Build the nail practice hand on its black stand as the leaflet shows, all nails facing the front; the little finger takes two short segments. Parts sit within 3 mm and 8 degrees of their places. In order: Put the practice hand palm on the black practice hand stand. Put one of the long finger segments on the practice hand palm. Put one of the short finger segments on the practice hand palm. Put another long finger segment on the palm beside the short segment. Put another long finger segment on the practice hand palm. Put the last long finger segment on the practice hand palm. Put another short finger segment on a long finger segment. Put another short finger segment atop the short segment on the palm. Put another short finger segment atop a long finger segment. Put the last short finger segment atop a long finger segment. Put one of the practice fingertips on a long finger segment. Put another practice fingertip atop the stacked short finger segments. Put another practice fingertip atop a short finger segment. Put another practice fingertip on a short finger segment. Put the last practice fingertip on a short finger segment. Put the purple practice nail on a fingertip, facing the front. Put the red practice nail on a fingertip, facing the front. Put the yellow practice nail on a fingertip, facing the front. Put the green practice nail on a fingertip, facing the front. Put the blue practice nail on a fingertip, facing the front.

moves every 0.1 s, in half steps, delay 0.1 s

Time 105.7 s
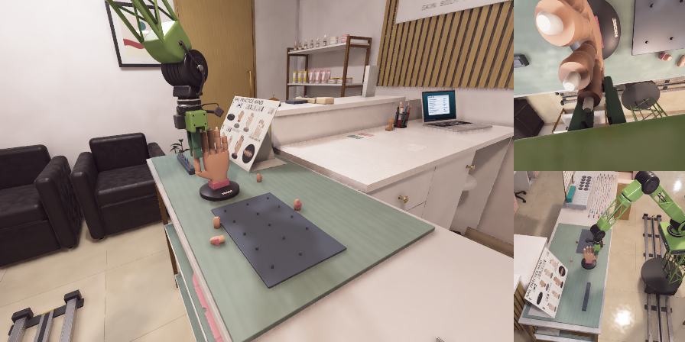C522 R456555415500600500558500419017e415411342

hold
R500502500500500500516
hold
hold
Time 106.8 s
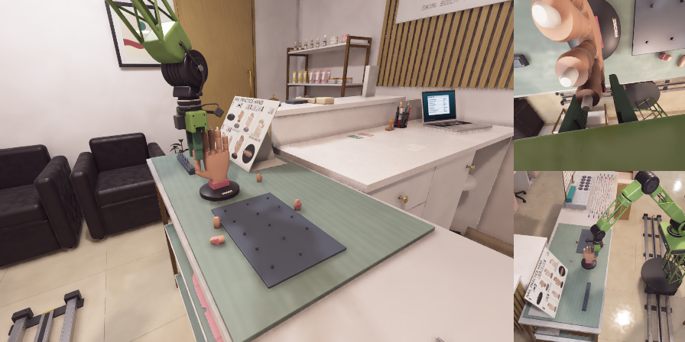C522 R456555415500600500558500419033e415410342

R501434477503504490500
R502436457507508483496
R500468434513510476500
R504508422513510474500
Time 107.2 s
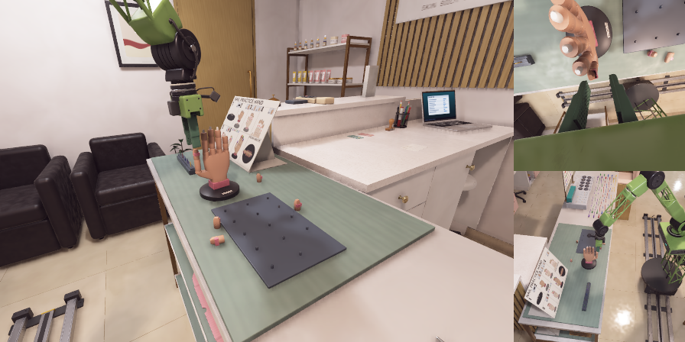C522 R456541409509599504555499416029e408399330

R506528435510508476500
R505524455509506481500
R505522465507506485500
R506522467505506487500
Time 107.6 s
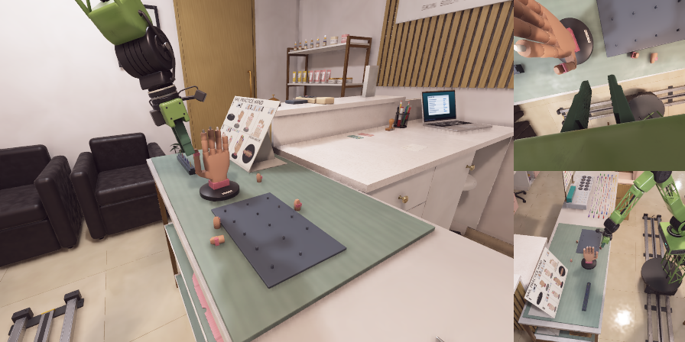C522 R457546396525596511550497413029e406395326

R507520471505506487500
R509516474505504487500
R509516479505504489500
R509516479505504489500
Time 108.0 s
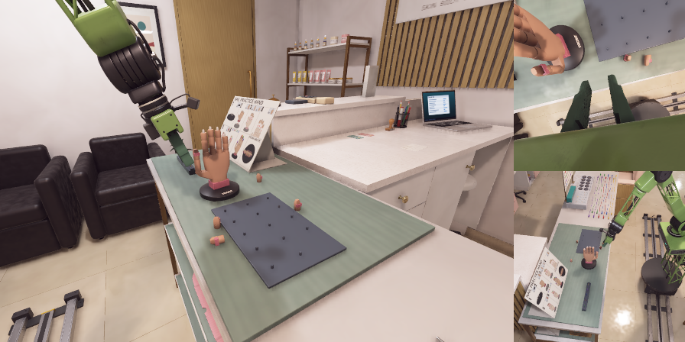C522 R459551390535593514546496411029e406395326

R509514479505504489500
R509514479505504489500
R511514478505504489500
R514516478505504489500
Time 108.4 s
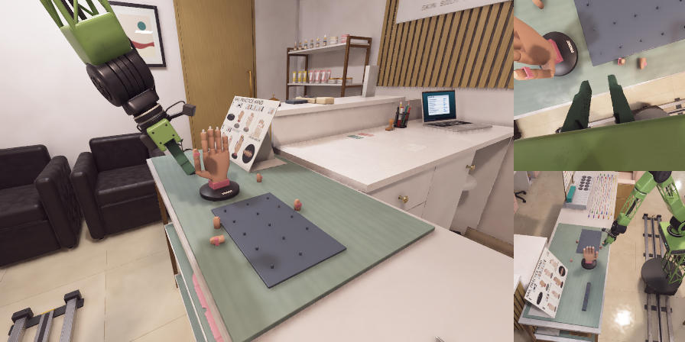C522 R460553386541590516544496410029e407396326

R517516479506506488500
R519518475507506485500
R523522470509506484500
R533530460509508481500
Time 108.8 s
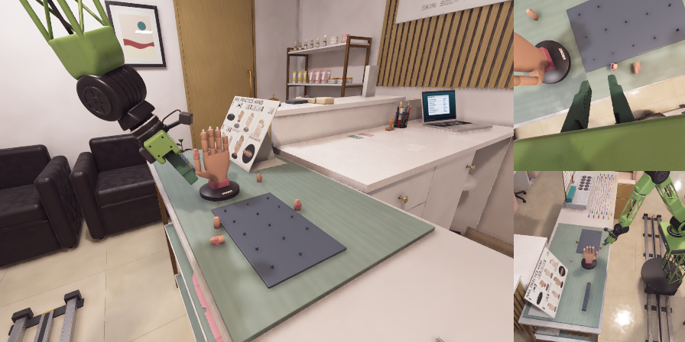C522 R464558380551584519539496408029e410399329

R542534456511508478500
R547538455513508476500
R550544450513510476500
R548546454511508478500
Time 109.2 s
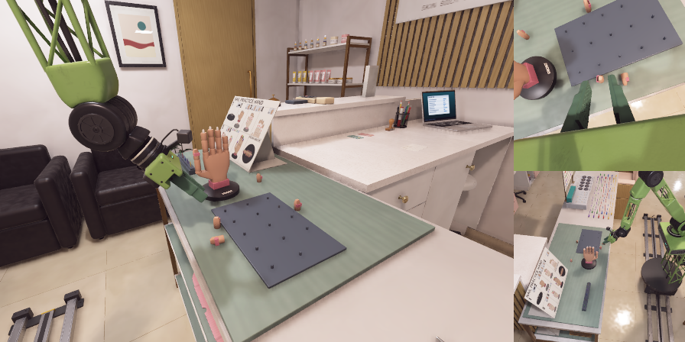C522 R472564371563575521534498406029e417405333

R538544461507506483500
R525538473505504489500
R514530485
R505520494500502497500
